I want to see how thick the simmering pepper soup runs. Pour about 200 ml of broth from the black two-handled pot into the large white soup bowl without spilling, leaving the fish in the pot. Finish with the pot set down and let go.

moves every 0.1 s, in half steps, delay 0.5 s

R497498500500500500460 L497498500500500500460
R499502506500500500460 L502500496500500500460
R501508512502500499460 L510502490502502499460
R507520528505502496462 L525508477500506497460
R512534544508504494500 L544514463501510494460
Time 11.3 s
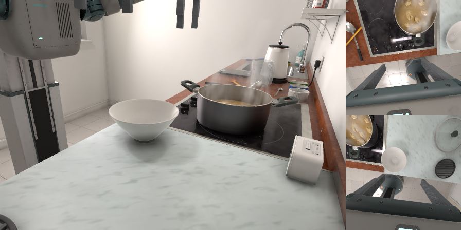C522 R463496379500600500454500411128e389442339 L513505484500600500454500411128e498450567

R520550564511508491500 L565522444500516490468
R526564579516510488500 L584528429502522486500
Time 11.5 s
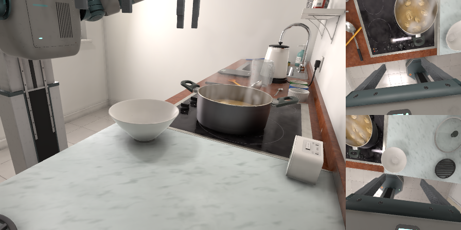C522 R463496379500600500454500411108e389442339 L513505484500600500454500411111e498450567

R532574592522514483500e525540496 L596534419502528483500e527514408
R534576598527516479500 L604536413501534479500e524514405
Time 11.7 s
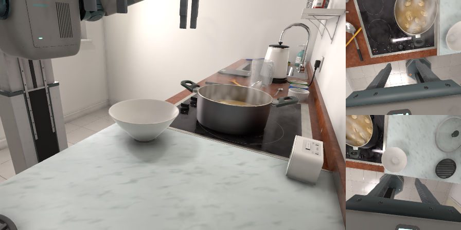C522 R463496380500600500454501411070e389442339 L514505483500600500453500412073e499450566

R534576598528518478500 L603538414501538476500e521518410
R534570595530520476500 L600536416502540473500e519522414
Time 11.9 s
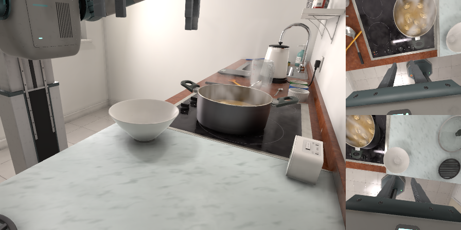C522 R465499384502600502452503412055e390443339 L518506480501600500451501413033e500450563

R533566591531520475500 L593534424502542473500e515524422
R534560585533520474500 L588532428502542473500e512526432
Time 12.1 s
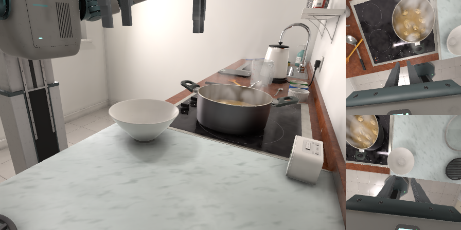C522 R467505390505600506450508414055e392446339 L525509474505600501445503416025e502451558

R532556576533520474500 L582530433502544473500e510526439
R531550572533520474500 L576528435502544473500e509526447
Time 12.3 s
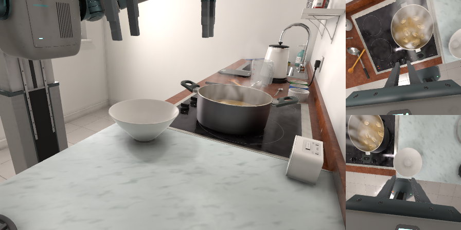C522 R471511398512598513447517417055e394449339 L534512467510600500438506422025e504452550

R530548568533520474500 L571526439502544473500
R530544563533520474500 L567524442502542473500
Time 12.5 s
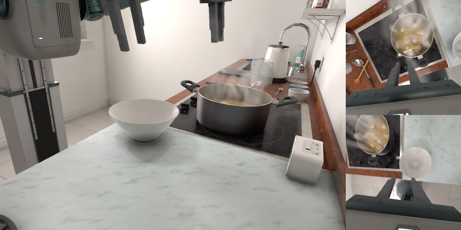C522 R474517406519596519444527422055e396452338 L542515460516599500430511429025e505454543

R530542560533520474500 L565524446502542473500
R529538556533520474500 L560524447502542473500
